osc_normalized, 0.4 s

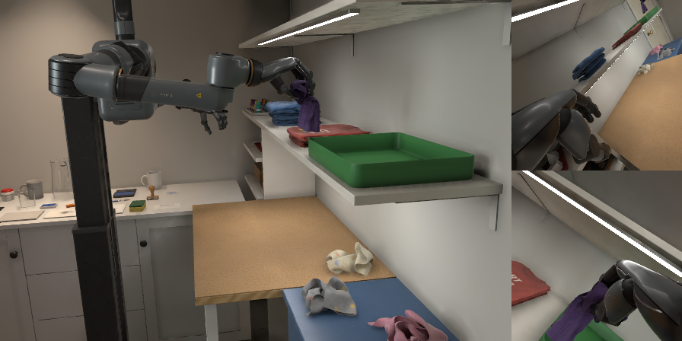R 521 -481 1392, 69 15 -71, 70 14 70, 5, tips 12 35 122, 24 55 125, 6 58 127, -13 50 122. L 359 523 1183, 28 -18 -94, -78 53 -33, 50, tips 17 -13 124, 27 -80 125, 6 -80 124, -16 -80 121. Base. Camera 223 -1634 1463, 14 97 -22, 99 -15 -4

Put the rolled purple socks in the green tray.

[0.021, -0.122, -0.002, 0.003, -0.012, -0.096, 1.00, 0.000, 0.000, 0.000, 0.000, 0.000, 0.000, 0.000, 0.000, 0.000, 0.000, 0.000, 0.000, 0.000, 0.000, 0.000, 0.000, 0.000, 0.000, -0.04, 0.000, 0.000, 0.000, 0.000, 0.000, 0.000, 0.000, 0.000, 0.000, 0.000, 0.000, 0.000, 0.000, 0.000, 0.000]
